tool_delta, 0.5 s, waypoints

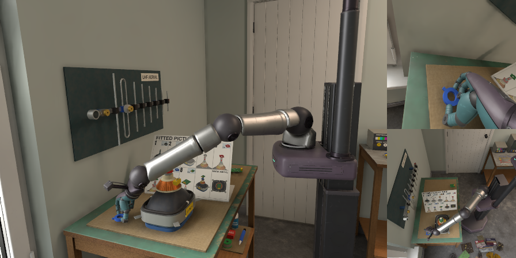R -304 528 950, -17 98 -10, -52 0 85, 23, tips 16 20 107, 17 73 107, 6 44 70, -10 40 62, -21 40 55. Base. Camera 552, -1 18 98, 100 3 0

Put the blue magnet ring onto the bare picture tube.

R502490361506500467485t500503498i500497499m500500495r500500497l500501496 B500500500
